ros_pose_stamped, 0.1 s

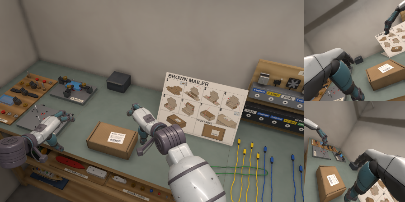R 841 -148 251, 36 31 -88, 67 57 47, 110, tips 21 -7 153, 30 123 155, 6 123 155. L 770 149 202, 49 -15 -86, -87 0 -50, 110, tips 21 7 153, 30 -123 155, 6 -123 154. Base. Camera 201 -334 1009, 72 14 -68, 22 -97 3
right_pose: {position: {x: 0.8406, y: -0.1485, z: 0.2513}, orientation: {x: 0.408, y: 0.880, z: 0.221, w: 0.100}}
right_gripper: {position: 0.1097}
right_thumb: {thumb_x: 0.0212, thumb_y: -0.0071, thumb_z: 0.1534}
right_index: {index_x: 0.0302, index_y: 0.1234, index_z: 0.1546}
right_middle: {middle_x: 0.0057, middle_y: 0.1226, middle_z: 0.1549}
left_pose: {position: {x: 0.7705, y: 0.1490, z: 0.2023}, orientation: {x: -0.668, y: 0.695, z: -0.231, w: 0.132}}
left_gripper: {position: 0.1098}
left_thumb: {thumb_x: 0.0212, thumb_y: 0.0071, thumb_z: 0.1530}
left_index: {index_x: 0.0300, index_y: -0.1228, index_z: 0.1547}
left_middle: {middle_x: 0.0055, middle_y: -0.1233, middle_z: 0.1543}
base: {forward: 0.0000, left: 0.0000, turn_left: 0.000}

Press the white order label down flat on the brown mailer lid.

finished: true
